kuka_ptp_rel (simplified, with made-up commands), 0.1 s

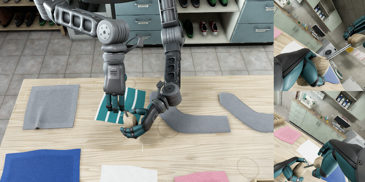R joints 97 -3 -84 46 -119 77 -125, 714 47 281, 0 0 -100, 100 -8 0, 52, tips 15 13 125, 21 80 125, 4 81 126, -12 81 122. L joints 38 9 -16 61 89 -46 11, 713 47 126, -1 -98 -19, -100 1 0, 44, tips 16 -19 123, 21 -77 124, 4 -77 124, -13 -81 121. Torso joints 540. Base. Camera 1162 93 932, -59 1 -80, 4 100 -2

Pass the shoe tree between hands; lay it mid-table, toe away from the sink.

R: PTP_REL {A1 0.73, A2 0.68, A3 0.33, A4 0.88, A5 0.39, A6 0.81, A7 -0.12}
L: PTP_REL {A1 0.41, A2 0.48, A3 -0.45, A4 0.06, A5 -0.73, A6 -0.13, A7 0.65}
L: GRIP(28.7)
